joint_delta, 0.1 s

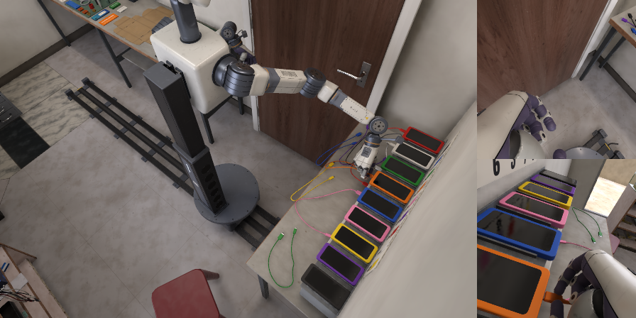R joints 62 16 103 58 -115 -68 123, 316 -712 921, -3 -35 -94, -100 0 3, 0, tips 16 37 106, 18 59 109, 7 45 63, -10 43 56, -22 41 51. L joints 15 27 -27 126 52 -96 54, 364 65 1026, -51 -44 -74, -86 21 46, 14, tips 17 -26 106, 17 -67 108, 7 -43 74, -10 -40 66, -21 -39 60. Torso joints 850. Base. Camera -451 -867 2104, 31 45 -84, 72 -69 -10

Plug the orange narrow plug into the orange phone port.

R497516498474499495506500t506526479i507469474m500500500r500500500l500500501 L503497497498498498502501t500501501i500500500m500500500r500500500l501500499 B500500500
